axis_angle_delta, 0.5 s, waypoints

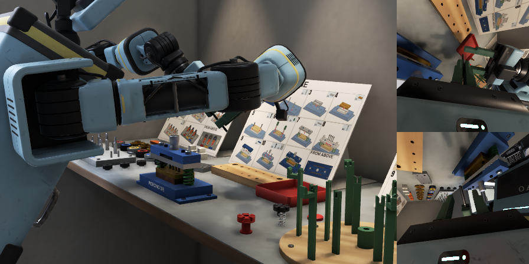R 541 1 175, -53 54 -65, -71 -70 1, 43. L 517 27 201, 45 -48 -76, 52 -55 65, 4. Base. Camera -185 -1345 384, 43 89 -15, 90 -44 0

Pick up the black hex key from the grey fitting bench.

right position: 0.3 -0.5 0.7; rotation: -0.09 -0.70 0.71 1.1; gripper: 4.8
left position: -0.5 1.1 0.8; rotation: 0.76 0.03 -0.65 0.7; gripper: 0.0
base: 0.0 0.0 0.0
